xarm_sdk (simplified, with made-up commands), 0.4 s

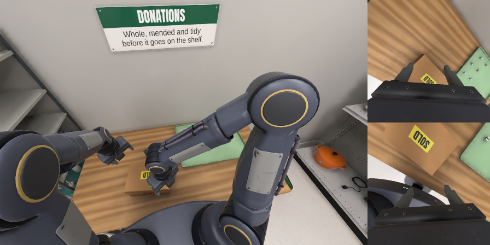R 252 0 221, 0 0 -100, 53 -85 0, 80. L 430 169 228, 28 -7 -96, 50 -84 21, 80. Base. Head -15 47. Camera 49 -21 800, 65 -18 -74, -26 -96 0
right.set_servo_cartesian([251.8, -0.3, 221.2, 179.9, -0.1, 32.1])
right.set_gripper_position(619)
left.set_servo_cartesian([430.1, 168.9, 228.3, 167.9, -11.6, 33.1])
left.set_gripper_position(615)
base.move(0.0, 0.0, 0.0)
head.move(-15.3, 47.3)

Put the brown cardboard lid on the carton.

finish()
